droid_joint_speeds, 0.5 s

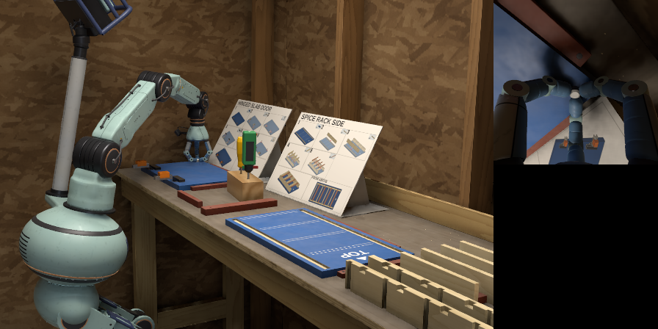R joints -39 42 59 -8 70 30, 485 396 20, 1 1 -100, 98 18 1, 12, tips 0 -15 133, 12 7 132, -11 7 132. Torso joints 162. Base. Camera -621 -2127 548, 46 87 -19, 88 -47 0

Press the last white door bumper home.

[0.00, -0.01, -0.01, 0.00, 0.02, 0.00, 1.00, 0.000, 0.003, -0.002, -0.004, -0.003, -0.002, 0.004, -0.002, 0.000, 0.000, 0.000, 0.000, 0.000]
